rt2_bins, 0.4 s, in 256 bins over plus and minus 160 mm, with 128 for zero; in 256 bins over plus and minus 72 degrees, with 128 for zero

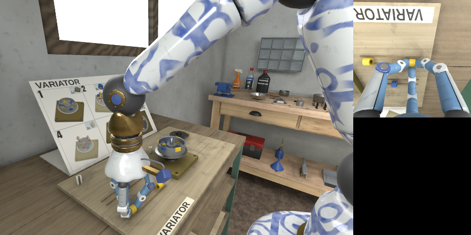R 465 145 32, 0 0 -100, 49 87 0, 9, tips 0 -15 146, 12 8 146, -8 4 144. Base. Camera 218 374 356, 49 -81 -32, -85 -53 5

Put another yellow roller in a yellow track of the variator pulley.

0 130 115 155 125 128 117 255 128 128 128 128 128 128 128 128 128 128 128 128
